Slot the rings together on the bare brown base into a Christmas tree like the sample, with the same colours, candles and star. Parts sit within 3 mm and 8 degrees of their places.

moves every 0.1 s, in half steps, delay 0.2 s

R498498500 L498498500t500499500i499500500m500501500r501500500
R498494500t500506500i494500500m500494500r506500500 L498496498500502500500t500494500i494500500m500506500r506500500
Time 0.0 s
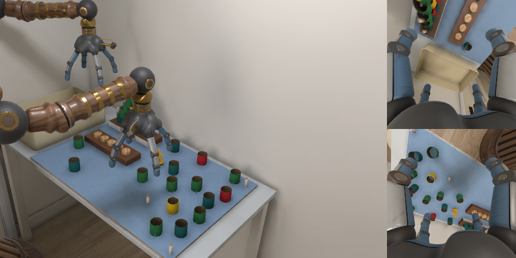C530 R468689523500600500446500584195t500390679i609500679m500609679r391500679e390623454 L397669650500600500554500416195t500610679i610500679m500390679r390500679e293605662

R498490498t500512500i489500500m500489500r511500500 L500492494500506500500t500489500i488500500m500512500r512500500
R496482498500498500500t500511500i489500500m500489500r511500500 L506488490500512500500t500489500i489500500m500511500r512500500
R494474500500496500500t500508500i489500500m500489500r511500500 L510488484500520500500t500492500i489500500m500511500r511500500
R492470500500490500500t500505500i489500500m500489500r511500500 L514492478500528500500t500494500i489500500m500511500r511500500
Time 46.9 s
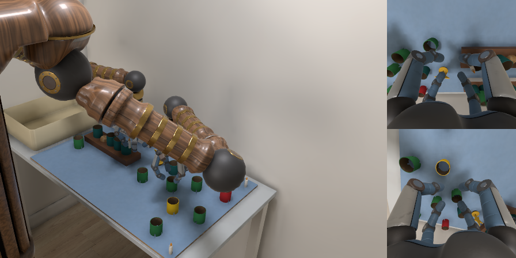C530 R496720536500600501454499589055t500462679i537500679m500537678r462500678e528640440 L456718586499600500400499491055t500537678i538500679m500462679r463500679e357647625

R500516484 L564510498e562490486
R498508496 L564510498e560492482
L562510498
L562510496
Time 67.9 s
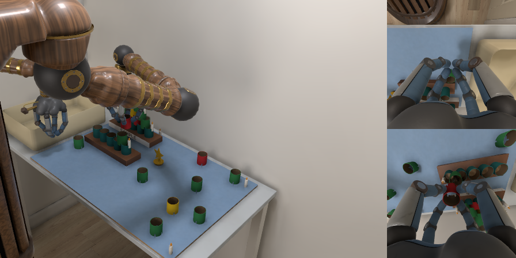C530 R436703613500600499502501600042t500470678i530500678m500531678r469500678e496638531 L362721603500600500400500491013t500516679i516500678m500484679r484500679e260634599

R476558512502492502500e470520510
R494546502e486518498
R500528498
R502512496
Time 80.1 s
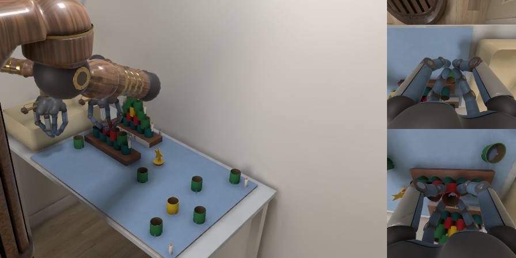C530 R417722627513599489492512599041t500469678i531500678m500530678r469500678e468636550 L363721603500600500400500491013t500516679i516500678m500484679r484500679e260635600

R500512496t500499500i501500500m500501500r499500500
R500506498t500499500i501500500m500501500r499500500
R500502498t500498500i502500500m500502500r498500500
Rt500498500i503500500m500503500r498500500
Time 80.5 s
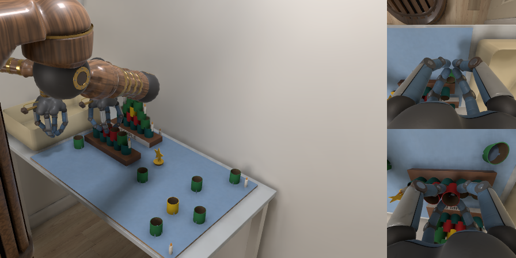C530 R417725627513599489492512599044t500467678i532500678m500531678r468500678e467637550 L363721603500600500400500491013t500516679i516500678m500484679r484500679e260635600

R500498496t500498500r498500500
R500484496t500498500i502500500m500503500r498500500 L502492498
R502468494t500498500i502500500m500503500r498500500 L506488498
R510446482500496502500i502500501r498500501 L518484500502500502500
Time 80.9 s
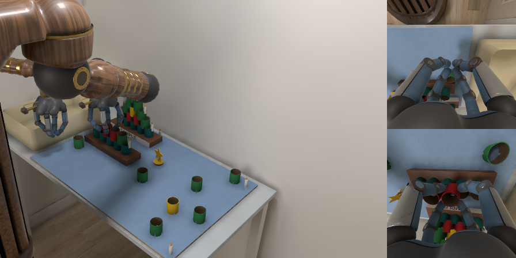C530 R417725627513599489492512599049t500465679i534500678m500534678r466500678e467637550 L363721603500600500400500490013t500516679i516500678m500484679r484500679e260635600

R520432462498490502500m500502501r498500501e550480488 L532480504
R532440438498484504500e572486471 L548480508504500502500
R543456418498478506500t500499500i501500500m500501500r499500500e584500453 L556482510506500504500
R549470406498474506500m500501500e586508441 L562484510508500506500
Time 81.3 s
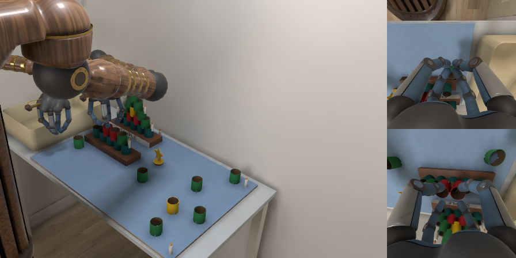C530 R420712619512599491485511598054t500464678i537500679m500537679r463500679e479634545 L369717604499600501400499490013t500516679i516500678m500484679r484500679e267636605

R549482402498474504500e582508437 L566484512508500506500
R549490400498476504500e576510433 L566486512506500504500
R551494400496476504500e573510429 L566488512506500504500
R551496400496476504500e569508424 L566488512506500504500
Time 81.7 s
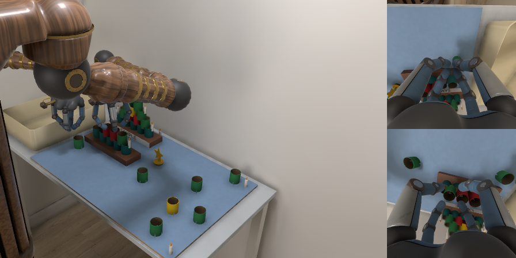C530 R431707599509599493466509593055t500463679i537500679m500537679r463500679e499636530 L383714608495600506401495490013t500516679i516500678m500484679r484500679e284640616

R549500400498476504500e565506420 L566488512506500504500
R549504398498476504500e563502414 L566490512506500504500
R551506398496476504500e559498412 L566492512506502504500e586478543
R551506400496476504500e557496408 L566492512508500504500e588458549
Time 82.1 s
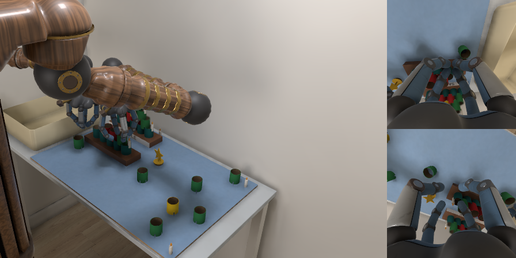C530 R442707578508600495449508586055t500463679i537500679m500538679r463500679e514637512 L398711611491599510401492490013t500516679i516500678m500484679r484500679e302642624

R551508400498478504500e553492404 L566492512508500502500e586472537
R551510400498478504500e551486398 L568494514506500502500e580490521
R551510402498476504500e545482396 L566494514504500504500
R549512402500476502500e541476394 L566494512506500504500
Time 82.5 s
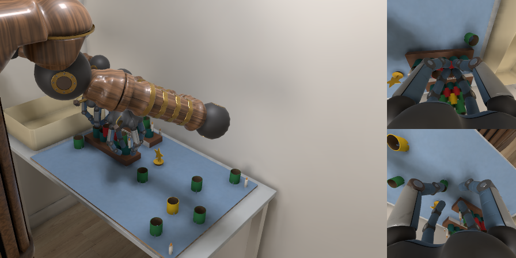C530 R453709556505600496434507575055t500463679i537500679m500538679r463500679e526635490 L413710615488598514401489490013t500516679i516500678m500484679r484500679e321637632

R549514400500478502500e537470390 L566496512506502502500
R549514402500478504500 L566498514506502502500
R549516404500476504500 L566500514506500502500
R549518404498476502500 L566500512508500502500
